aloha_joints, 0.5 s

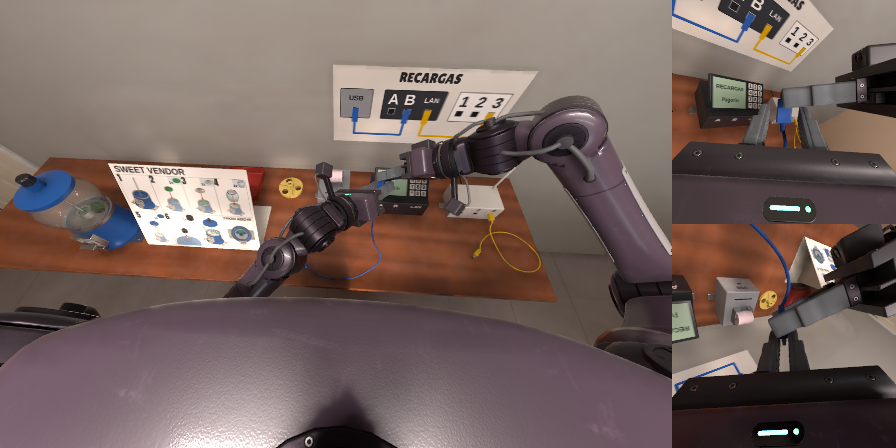R joints 38 53 -28 122 -73 -1 -62, 460 -87 375, 26 69 -68, -46 71 54, 10. L joints -5 15 -39 129 -6 -41 48, 444 -82 357, 71 -65 -28, -41 -70 58, 34. Torso joints 836. Base. Camera 119 3 768, 48 3 -88, 6 -100 0
[-0.094, 0.265, -0.678, 2.255, -0.097, -0.717, 0.840, 0.31, 0.671, 0.931, -0.487, 2.129, -1.269, -0.022, -1.089, 0.09, 0.836, 0.000, 0.000, 0.000]

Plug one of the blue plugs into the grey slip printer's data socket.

[-0.094, 0.264, -0.677, 2.255, -0.098, -0.717, 0.841, 0.00, 0.671, 0.931, -0.487, 2.129, -1.269, -0.022, -1.089, 0.00, 0.836, 0.000, 0.000, 0.000]
